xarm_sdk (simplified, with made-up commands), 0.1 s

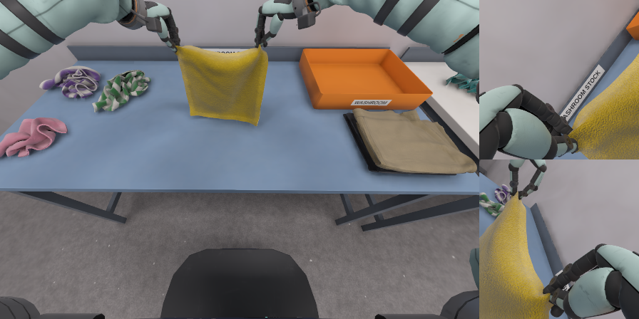R 665 -57 1075, 19 23 -95, 62 73 30, 0, tips 12 44 101, 19 47 106, 4 33 100. L 661 173 1072, 29 -8 -96, -92 25 -30, 0, tips 14 -34 105, 18 -46 106, 4 -44 106. Base. Head 0 46. Camera 185 1 1273, 52 0 -85, 0 -100 0
right.set_servo_cartesian([665.3, -56.9, 1074.6, 162.5, 0.1, 139.8])
right.set_gripper_position(0)
right.move_thumb(11.6, 44.4, 101.0)
right.move_index(18.8, 46.7, 106.5)
right.move_middle(4.1, 33.1, 99.7)
left.set_servo_cartesian([660.6, 173.3, 1072.3, -162.8, -0.1, -105.0])
left.set_gripper_position(0)
left.move_thumb(13.9, -33.6, 105.0)
left.move_index(18.0, -45.9, 105.6)
left.move_middle(4.3, -43.6, 106.3)
base.move(0.0, 0.0, 0.0)
head.move(0.1, 45.8)

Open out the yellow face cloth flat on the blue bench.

right.set_servo_cartesian([676.2, -54.6, 1091.1, 161.5, -0.2, 137.8])
right.move_thumb(18.1, 70.2, 82.8)
right.move_index(14.6, 17.7, 90.2)
right.move_middle(4.8, 31.4, 98.8)
left.set_servo_cartesian([672.4, 175.5, 1088.7, -161.3, -0.2, -105.0])
left.move_thumb(18.7, -72.5, 80.2)
left.move_index(15.4, -20.4, 90.4)
left.move_middle(4.1, -28.8, 97.8)
